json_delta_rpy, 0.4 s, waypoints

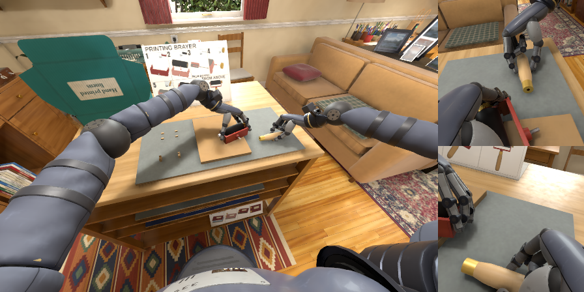R 524 -309 32, -5 47 -88, 99 10 0, 12, tips 15 29 124, 15 66 126, 6 45 63, -10 43 56, -22 42 51. L 542 -147 51, -44 -16 -88, -34 94 0, 96, tips 16 21 119, 22 -107 124, 5 -102 126, -12 -113 118, -29 -101 104. Head -8 49. Camera 116 -13 464, 66 -9 -75, -14 -99 0

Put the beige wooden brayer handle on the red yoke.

{"right": {"position": {"x": -0.8, "y": 0.2, "z": 9.8}, "rotation": {"roll": -0.1, "pitch": 0.1, "yaw": 0.0}, "grip": 0.00, "thumb": {"thumb_x": 1.6, "thumb_y": 12.6, "thumb_z": -3.8}, "index": {"index_x": 2.2, "index_y": -15.8, "index_z": -4.4}, "middle": {"middle_x": 0.0, "middle_y": -0.2, "middle_z": 0.2}, "ring": {"ring_x": -0.2, "ring_y": 0.3, "ring_z": -0.5}, "little": {"little_x": 0.4, "little_y": 0.0, "little_z": 0.1}}, "left": {"position": {"x": -5.2, "y": 7.7, "z": -3.5}, "rotation": {"roll": 0.0, "pitch": -0.1, "yaw": 26.2}, "grip": 0.99, "thumb": {"thumb_x": -3.0, "thumb_y": -17.0, "thumb_z": 4.0}, "index": {"index_x": -2.3, "index_y": 25.2, "index_z": 5.7}, "middle": {"middle_x": -1.5, "middle_y": 4.2, "middle_z": 0.6}, "ring": {"ring_x": -0.2, "ring_y": 8.5, "ring_z": 2.9}, "little": {"little_x": 1.6, "little_y": -0.1, "little_z": 0.4}}}
